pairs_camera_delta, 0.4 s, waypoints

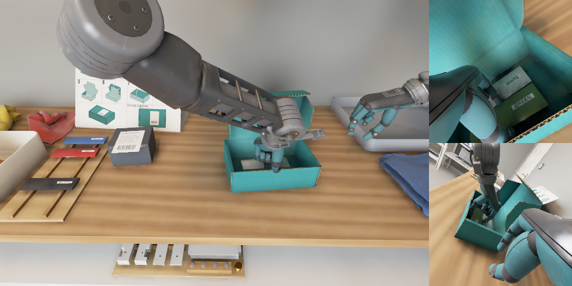R 389 -26 650, -24 78 58, -95 -30 2, 14, tips 15 27 124, 15 67 125, 7 43 74, -10 40 66. L 154 78 685, 2 88 47, 7 46 -88, 27, tips 16 -17 125, 15 -74 125, 6 -44 66, -10 -42 59. Base. Camera 471, -1 -83 -55

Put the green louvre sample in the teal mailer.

R: grip=+1 thumb thumb_x=+0 thumb_y=+0 thumb_z=+1 index index_x=+0 index_y=+0 index_z=+0 middle middle_x=+0 middle_y=+0 middle_z=+0 ring ring_x=+0 ring_y=+0 ring_z=+0 | L: position x=+0 y=+3 z=+2 rotation rx=+0.0 ry=+0.0 rz=-0.1 grip=-2 thumb thumb_x=+0 thumb_y=-1 thumb_z=+0 index index_x=+0 index_y=-1 index_z=+0 middle middle_x=+0 middle_y=+0 middle_z=+1 ring ring_x=+0 ring_y=+1 ring_z=+1 | base forward=+0 left=+0 turn_left=+0.0
